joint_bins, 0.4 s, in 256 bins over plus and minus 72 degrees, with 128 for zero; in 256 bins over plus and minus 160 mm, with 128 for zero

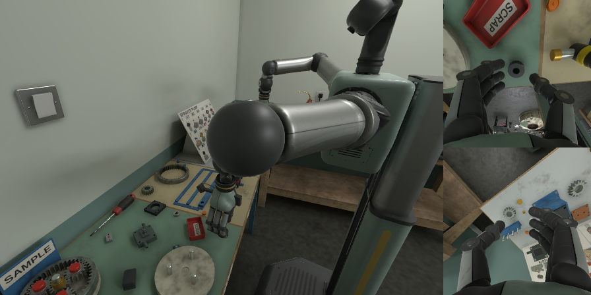R joints 126 60 -125 113 -82 14 67, 471 -362 174, 0 -1 -100, 33 94 -1, 43, tips 0 -31 145, 23 28 146, 0 29 147, -23 29 146. L joints 113 70 -131 134 -70 -8 -121, 347 330 42, -1 0 -100, -2 -100 0, 43, tips 0 31 144, 23 -29 147, 0 -30 146, -23 -29 146. Torso joints 722. Base. Camera 120 790 553, 43 -80 -42, -88 -48 3

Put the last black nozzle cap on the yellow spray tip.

128 128 128 128 128 128 128 86 128 128 128 128 128 128 128 128 128 128 128 128 127 128 128 128 128 128 128 88 128 128 128 128 128 128 128 128 128 128 128 128 128 128 128 128
